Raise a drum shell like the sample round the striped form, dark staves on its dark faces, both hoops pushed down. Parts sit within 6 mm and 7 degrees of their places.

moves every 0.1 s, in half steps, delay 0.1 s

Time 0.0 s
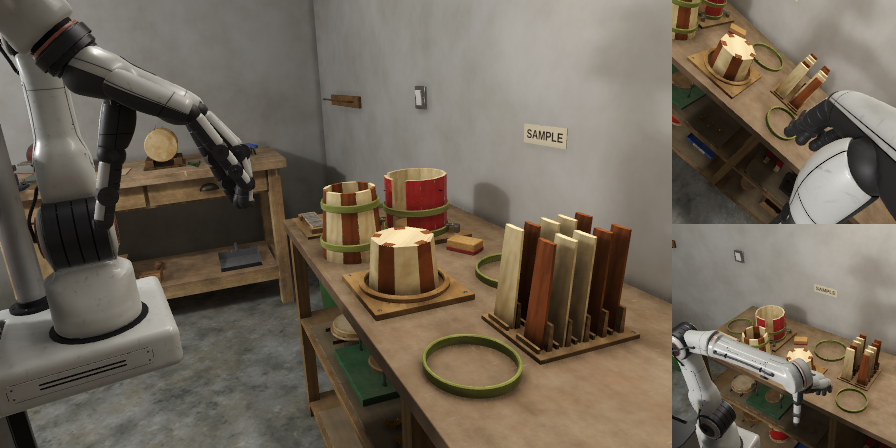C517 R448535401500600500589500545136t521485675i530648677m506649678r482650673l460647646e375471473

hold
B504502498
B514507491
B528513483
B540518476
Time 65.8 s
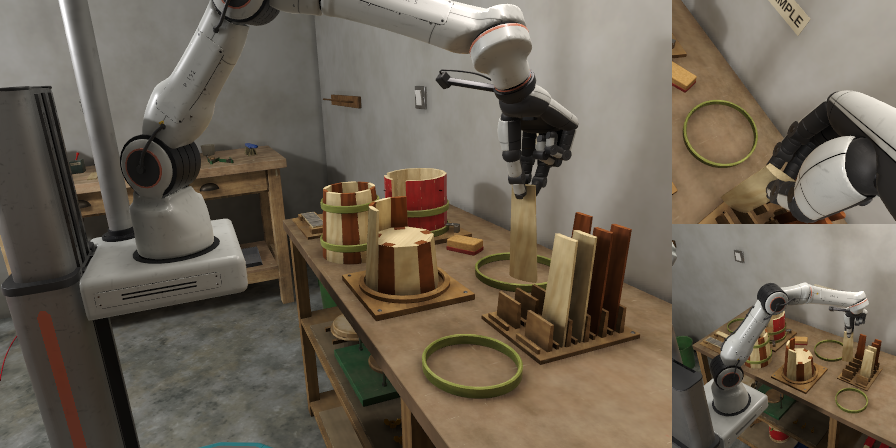C517 R585557478500600498571501570006t521553676i534581678m509580678r486560580l469559573e468465474

R479500539500446502500
R479500539502446504500
R479502539502444504500
R479502539500444502500
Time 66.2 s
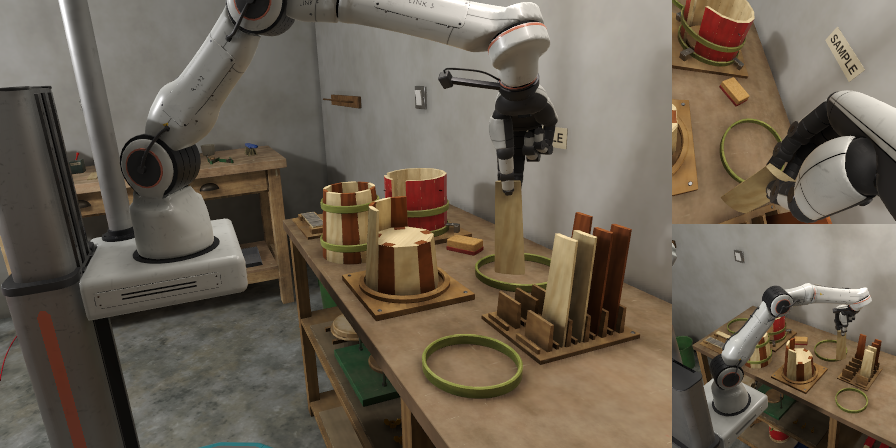C517 R581557485501600498541502591006t521553676i534581678m509580678r485561580l469559573e474471474

R477502539500444502500
R477502539500444504500
R477504539500446504500
R477504539500446502500
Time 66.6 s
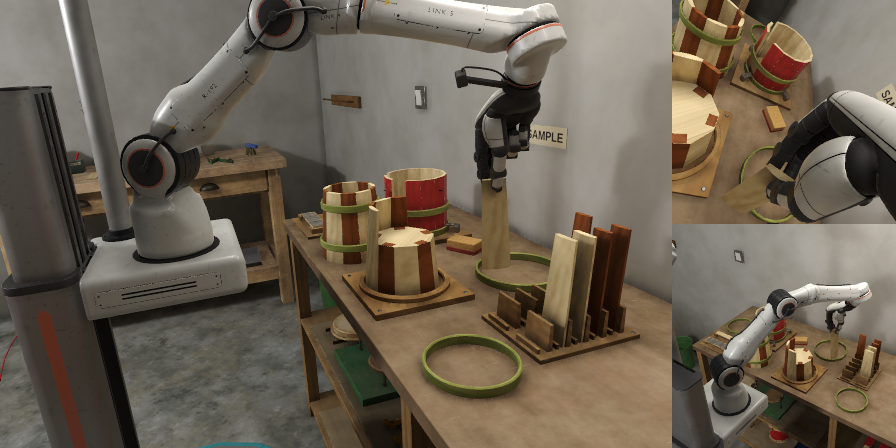C517 R576557494501600497494503600006t521553676i534581678m509580678r485561580l469559573e481478477

R477504539500444502500
R477504541500442502500
R477504541498444502500
R475504541498444502500
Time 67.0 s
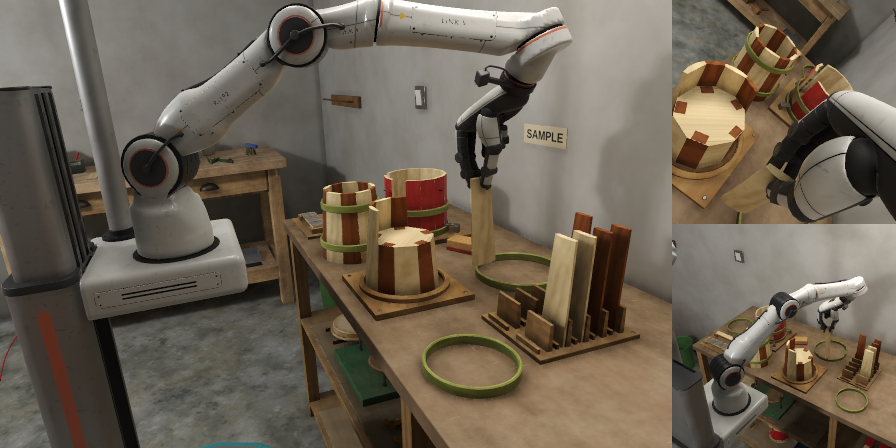C517 R572558503503600497453504588006t521553676i534581678m509580678r485561580l469559573e487485482

R475506541500440502500
R475506543500438502500
R472506545498436502500
R468508551498428502500
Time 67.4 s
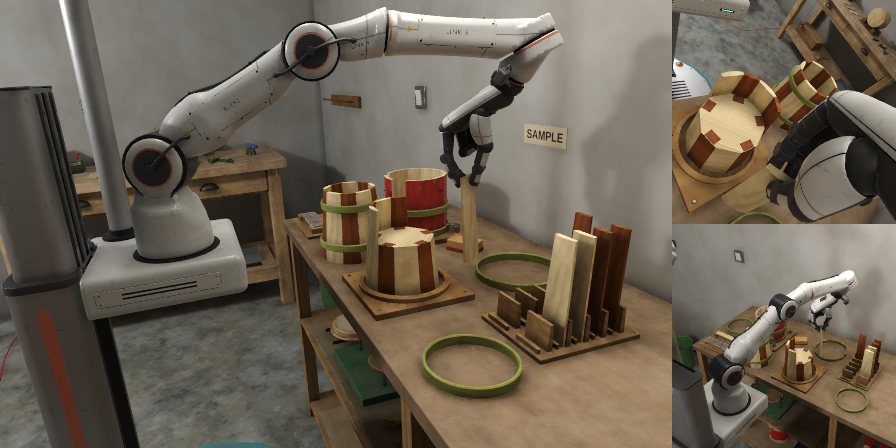C517 R567558512505600498420505559006t521553676i534581678m509580678r485561580l469559573e491491491

R466508553498424502500
R468508547498432500500
R471508537498442500500
R473506531498450502500
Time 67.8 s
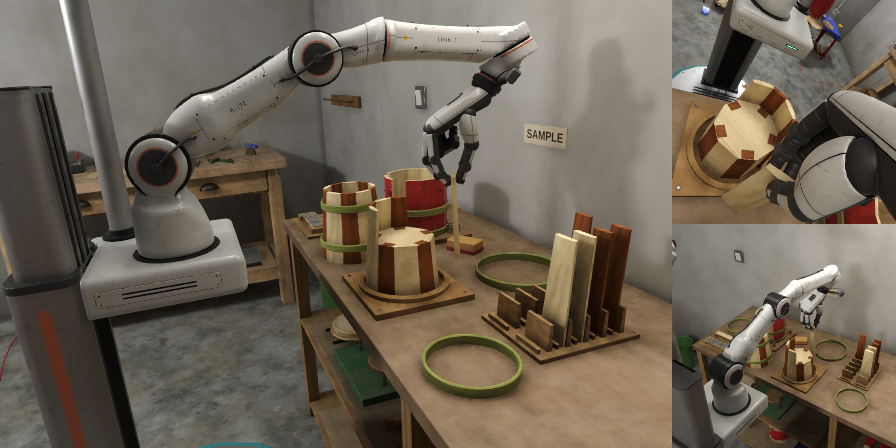C517 R562560522506600500401506510006t521553676i534581678m509580678r485561580l469559573e490492502

R477504525500458502500
R479502523500460500500
R477502523500460498500
R471504529500448500500
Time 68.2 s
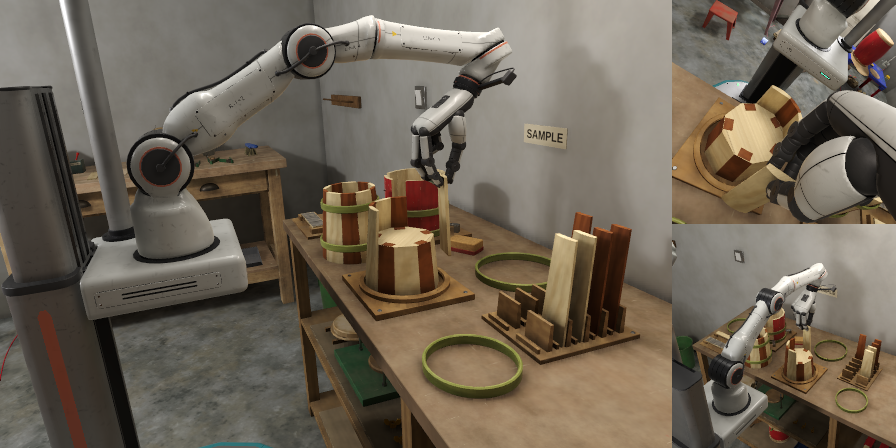C517 R557561529506600501403506475006t521553676i534581678m509580678r485561580l469559573e486489509

R465502535500438500500
R469502531500444498500
R477500519500454498500
R488500506500462500500
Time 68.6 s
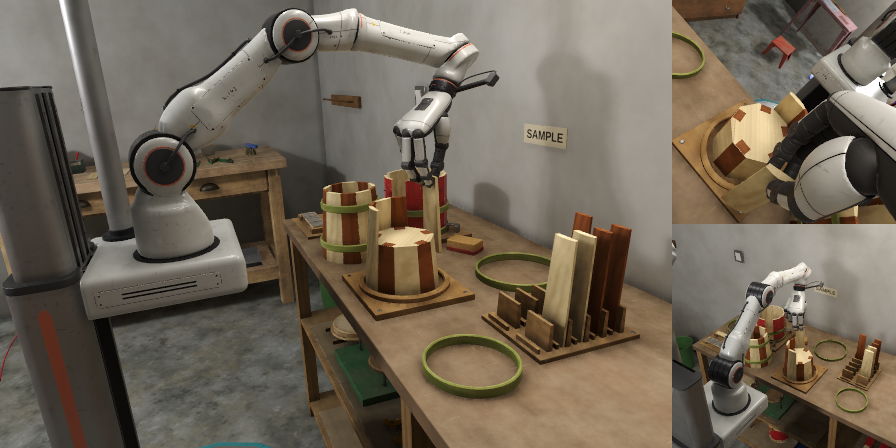C517 R551562536505600504422507438006t521553676i534581678m509580678r485561580l469559573e478480515

R490500494500470500500i498492497m500494498
R483504475500480500500
R473504459500490500500
R473502459
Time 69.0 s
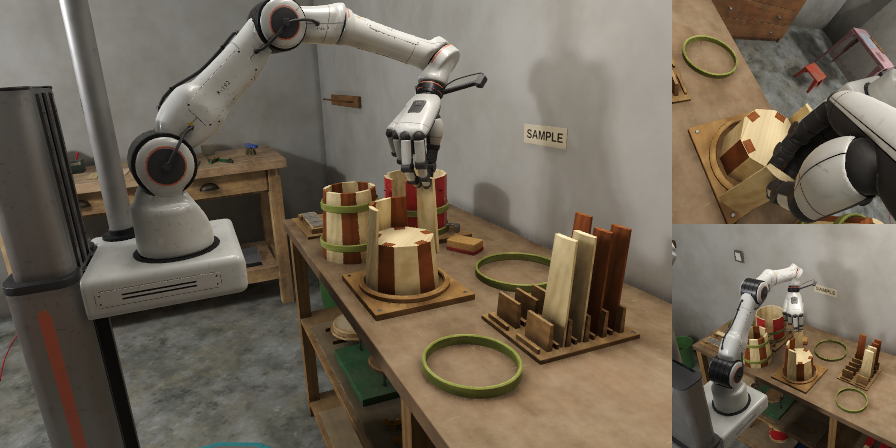C517 R548563535504600505439506421006t521553676i533581678m509580678r485561580l469559573e472474515

R479500469
R489500484500500500500
hold
hold
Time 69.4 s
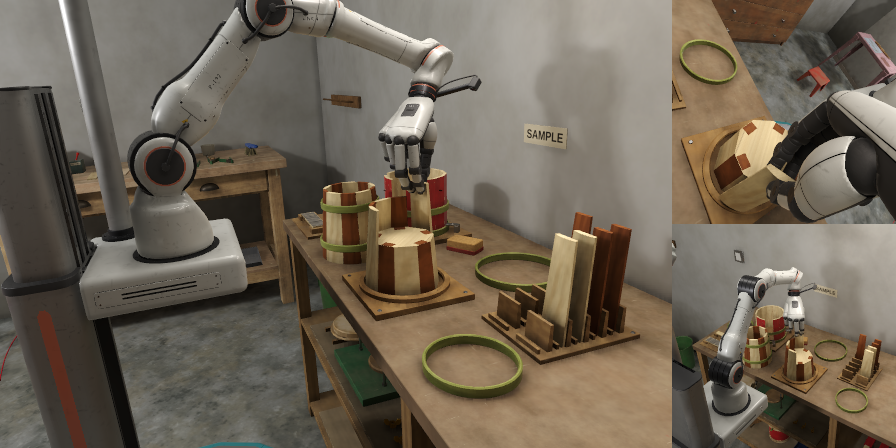C517 R544564529504600506440507420006t521553676i533581678m509580678r485561580l469559573e468469512

hold
hold
R498498496
hold
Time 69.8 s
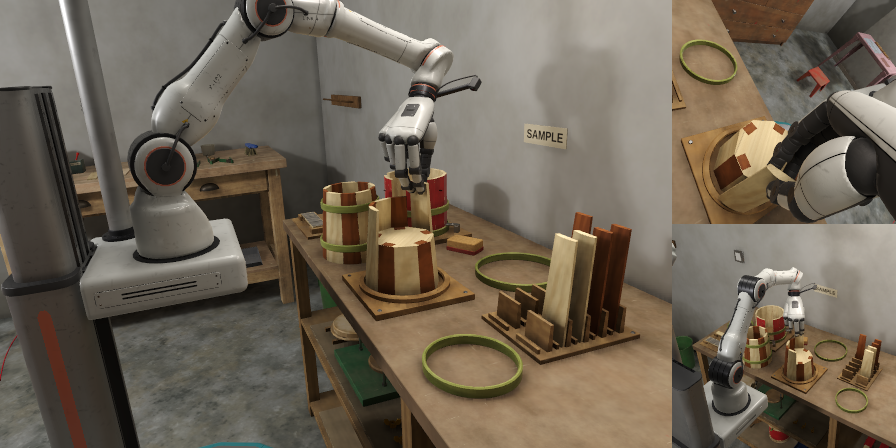C517 R544564529504600506440507420006t521553676i533581678m509580678r485561580l469559573e468469512

hold
hold
R492496490504496496500
R485494481508492492500
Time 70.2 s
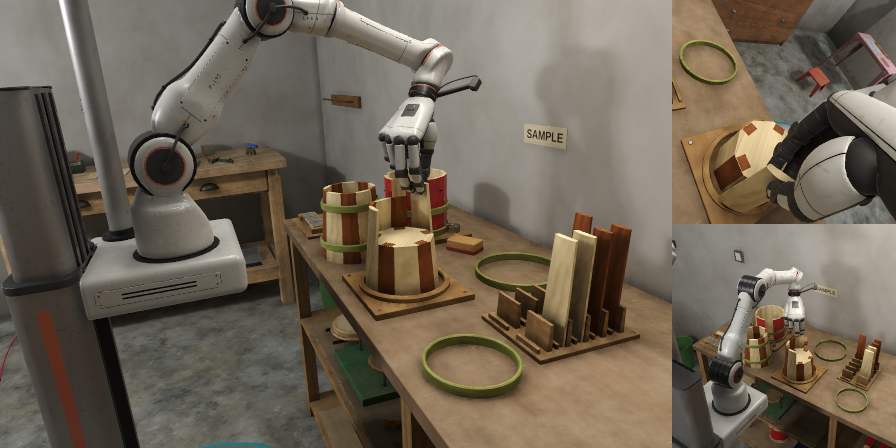C517 R544564528504600506440507420006t521553676i533581678m509580678r485561580l469559573e468469512

R485492481
R490496488498498502500
R496504492492500506500
R496508496492500506500
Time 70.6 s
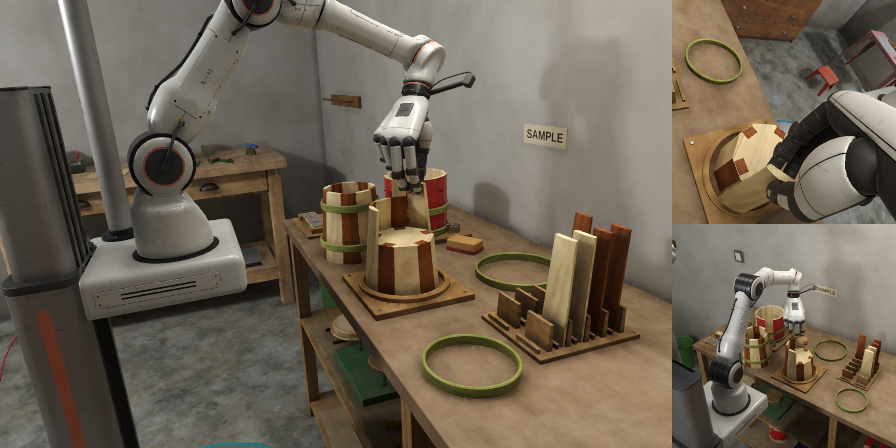C517 R541564525506599509443511418006t521553676i533581678m509580678r485561580l469559573e463464509

R496512498494500504500
R496516498t501512496m499493496
R498520498
R498522498502500500500
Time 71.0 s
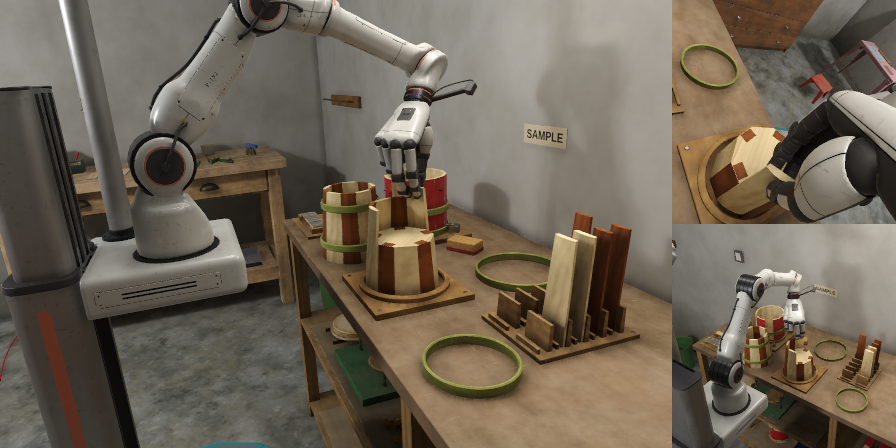C517 R541567525503600504443505418006t521553676i533581678m509580678r485561580l469559573e466467510

R498520498504500498500
R498516498506500496500
R498508498
hold
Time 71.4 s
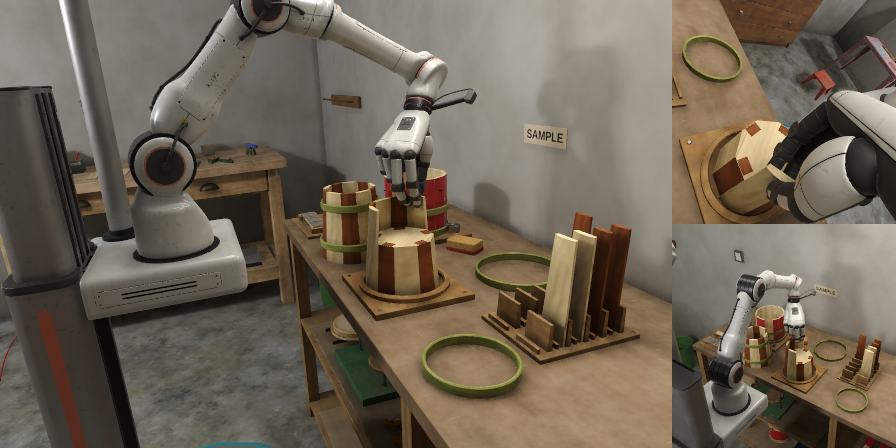C517 R541572525504600507443508418006t521553676i533580678m509580678r485561580l469559573e466467510

R498498498
hold
Rt501510497i499495498m500495498
Rt500503499i500498499m500498499
R498500498t500499500i500501500m500501500
R498502498t500499500i500501500m500501500
R498498498t500498500i500502500m500502500
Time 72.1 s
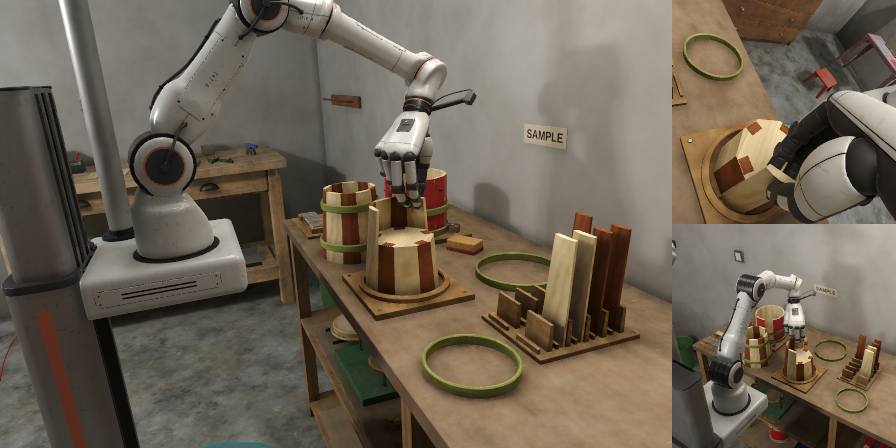C517 R541572525505600507443509418008t521552676i533581678m509580678r485561580l469559573e466467510

R498480498500500496500t500498500i500503500m500503500
R498460498502502494500t500494500i500506500m500506500r500499502l500499502
R496450498504504492500i500504500r500500505l500500504
R498452496504508488500t501496500i500503500r500498505l500498504
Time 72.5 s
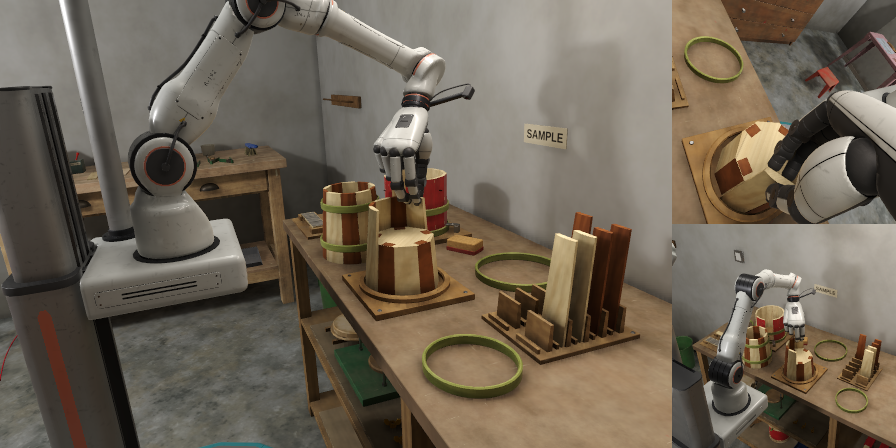C517 R541568525507599508443510419014t521549677i533585678m509584678r485561580l469559573e464465509

R504460488505524482500r500498509l501498508
R515470482507542476500m500501500
R527476477507554474500r500499507l501500504
R533480473509560472500r500500503l501500502
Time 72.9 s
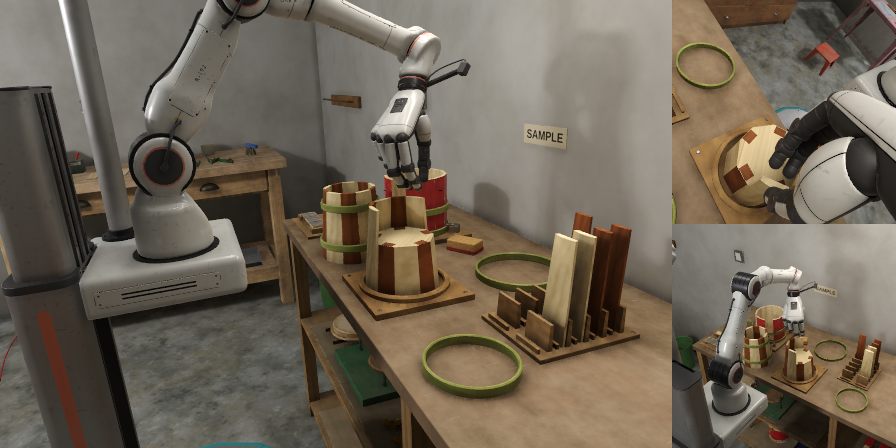C517 R543560523522597509431522431021t521545677i533588678m509587678r486558590l469556581e458460505

R535484471509564472500r500500502l501500502
R535484469509562476500r500499502
R537486471511562476500r500499501l501499501
R539488473511562476500
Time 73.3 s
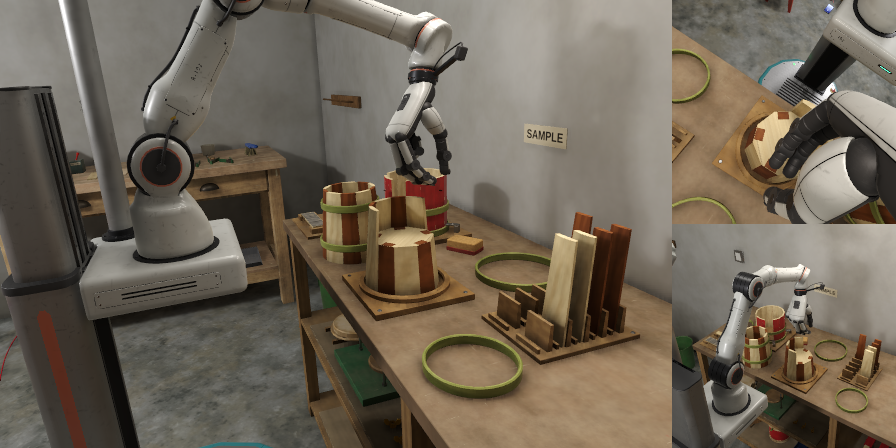C517 R553556517543590498413541471022t521545677i533588678m509588678r486558593l469556584e458459501

R539488473511562480500
R541490473513564480500
R541494471513564480500
R541494471513562482500
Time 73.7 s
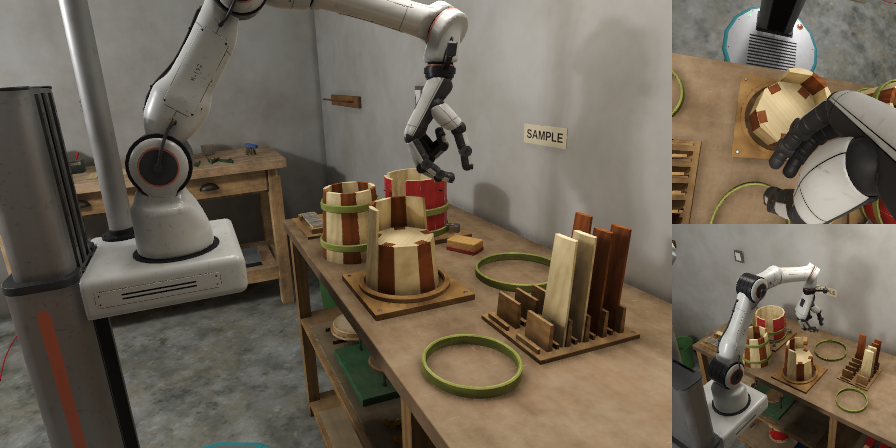C517 R563553510552583481418555518022t521545677i533588678m509588678r486557594l470555584e460460497

R545496471515562484500
R547496472517564485500
R545498471517564485500
R545500471519562485500
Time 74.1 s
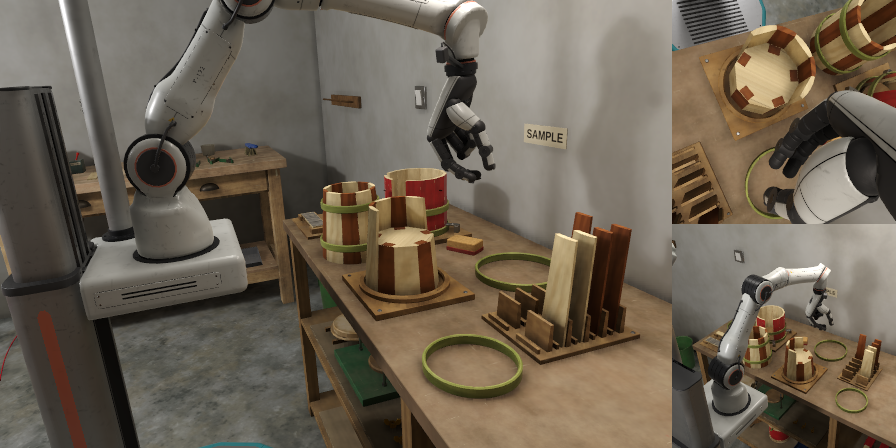C517 R573552503547581464445558560022t521545677i533588678m509588678r486557594l470555584e465462494

R547500472518562487500
R547502470520562489500
R549504470522562489500
R549506466522562489500
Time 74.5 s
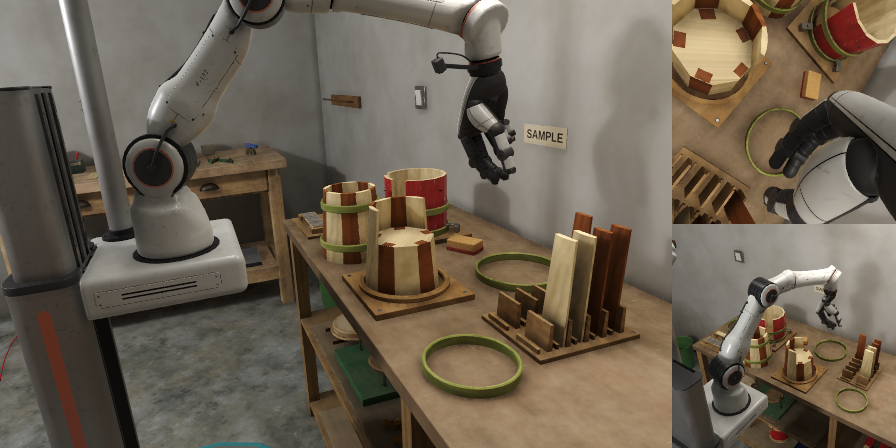C517 R583553497533583455486551585022t521545677i533588678m509588678r486557594l470555584e469465490

R549506466522562489500
R547508468524560491500
R545510465526560493500
R545512465526560493500
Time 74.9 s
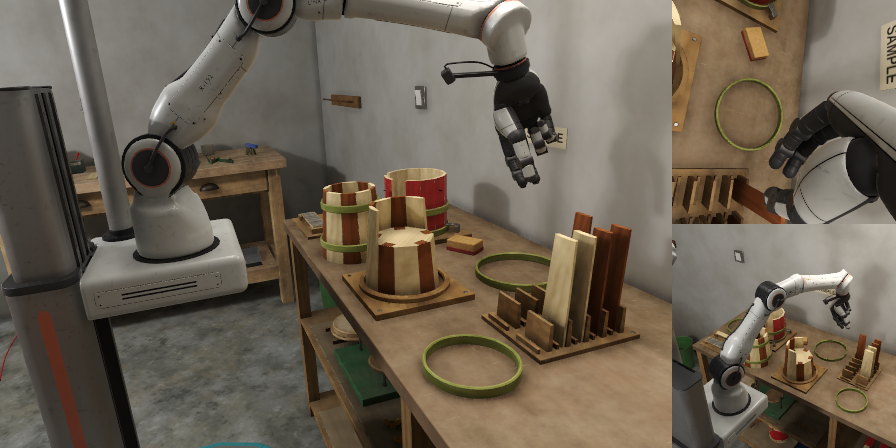C517 R593555489516590459532535588022t521545677i533588678m509588678r486557594l470555584e475470486

R545514465526560493500
R545514463528558493500
R543516463530558493500
R541518463530556493500
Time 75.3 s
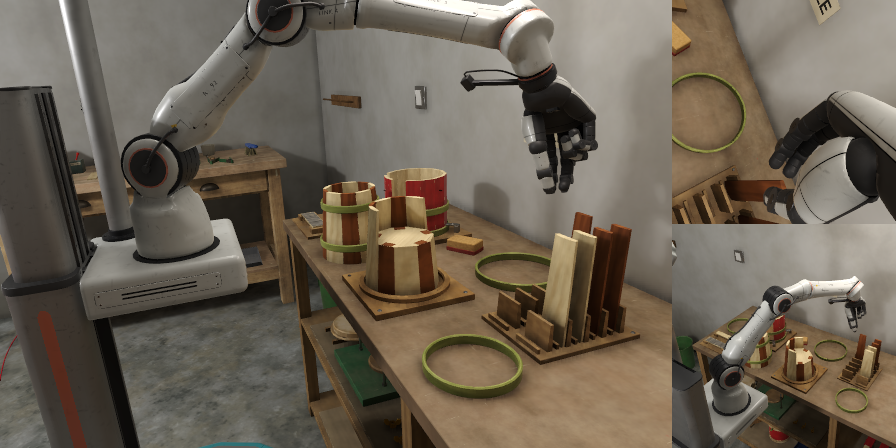C517 R603558483503597474571516569022t521545677i533588678m509588678r486557594l470555584e479475480

R537518467528552495500
R531516473524544497500
R521512481516532497500
R510508488510518496500
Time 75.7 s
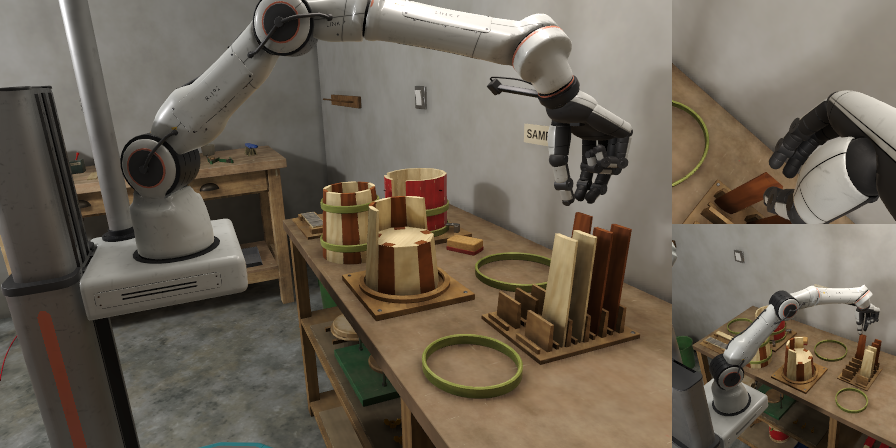C517 R611562476498600496593503537022t521545677i533588678m509588678r486557594l470555584e483479476

R502502496
R500500500500502498500
R498498502
hold
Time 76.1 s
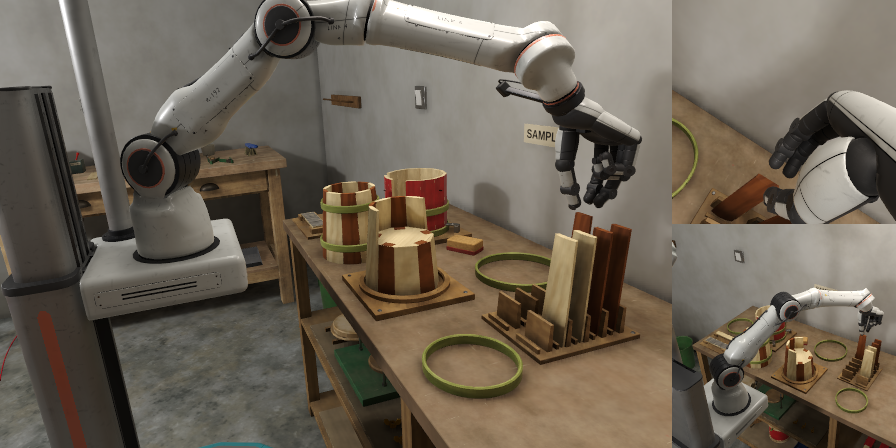C517 R613564475500600501596500529022t521545677i533588678m509588678r486557594l470555584e483480475

R496500502
R496508502
R496516502498500500500
R496518502
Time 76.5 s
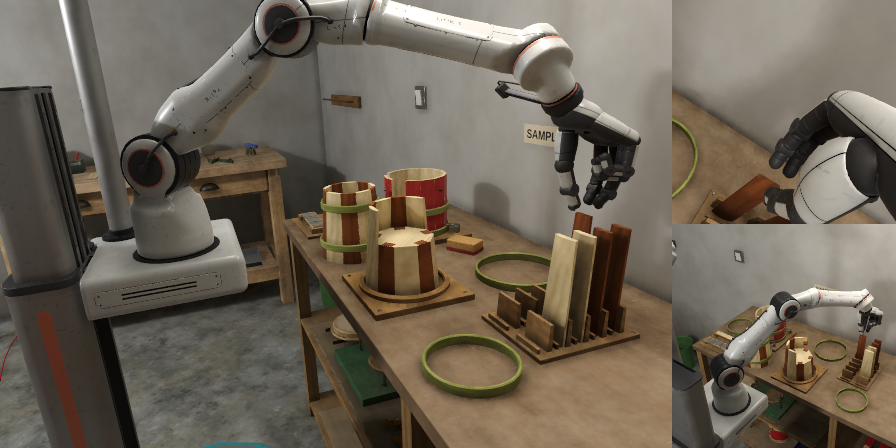C517 R613564475500600501596500529022t521545677i533588678m509588678r486557594l470555584e483480475

R494514500
R490512498
R486510498
R482510495
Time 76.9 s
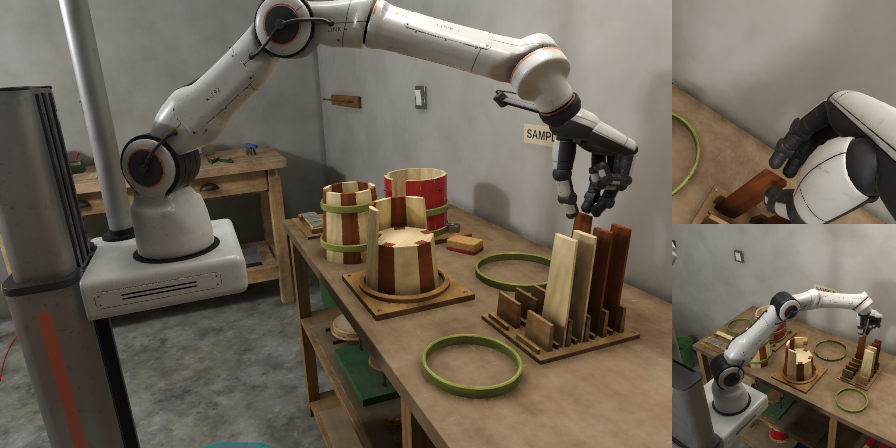C517 R612568475500600500596500529022t521545677i533588678m509588678r486557594l470555584e483480475

R480510495
R480514495
R482514495
R488506498
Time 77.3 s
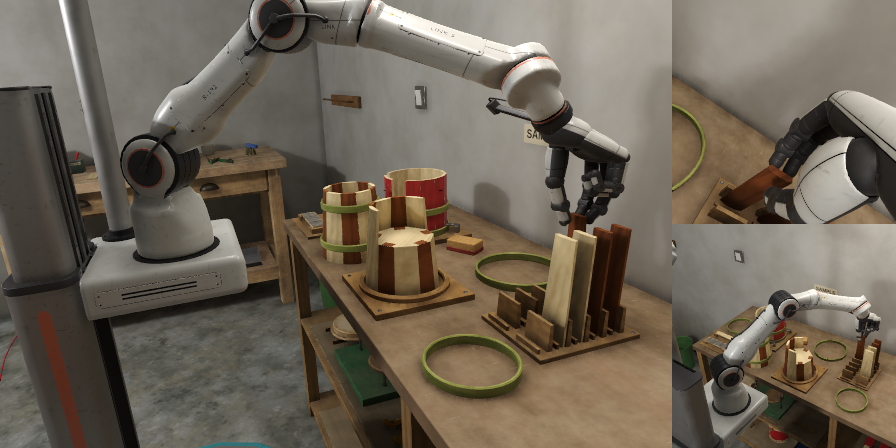C517 R609572474500600500596500529022t521545677i533588678m509588678r486557594l470555584e481477475

hold
hold
hold
hold
hold
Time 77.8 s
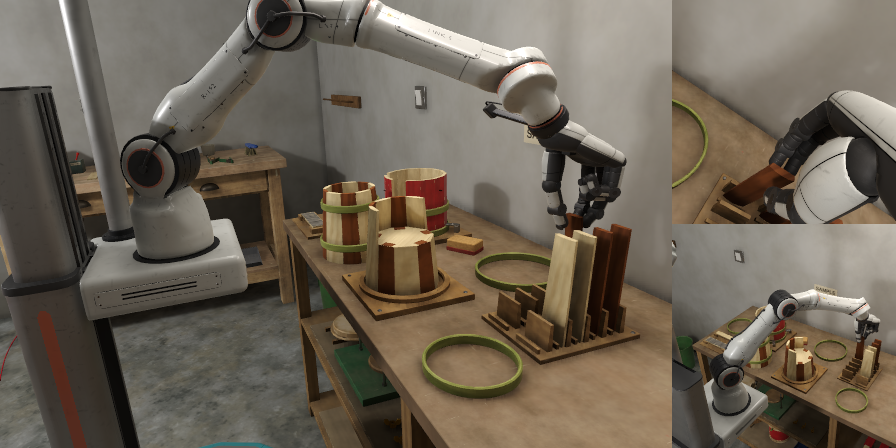C517 R607573474500600500596500529022t521545677i533588678m509588678r486557594l470555584e480477475

R498498502
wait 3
Rt500505500i500496500m500495500
hold
Rm500495500
Rt500504500i500496500m500495500
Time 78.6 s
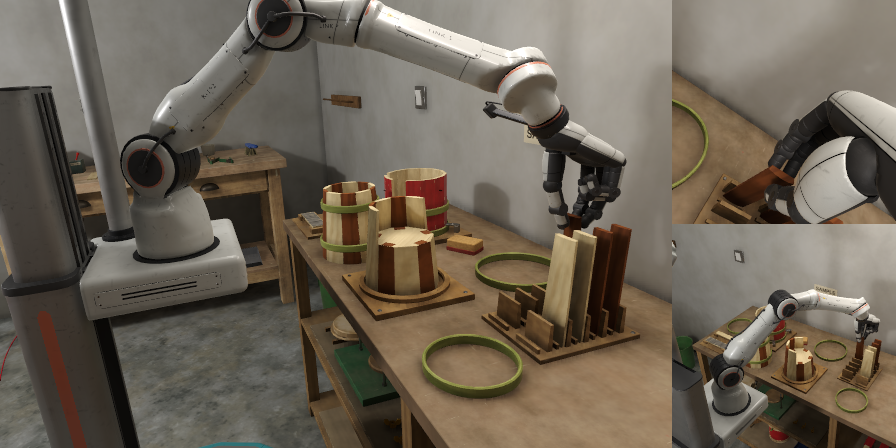C517 R607573474500600500596500529014t522549677i533584678m509584678r486557594l470555584e480477475

Rt500504500i500496500m500495500
Rt500504500i500496500m500495500
Rt500502500i500496500m500495500
Rt500502499i500499500m500499499
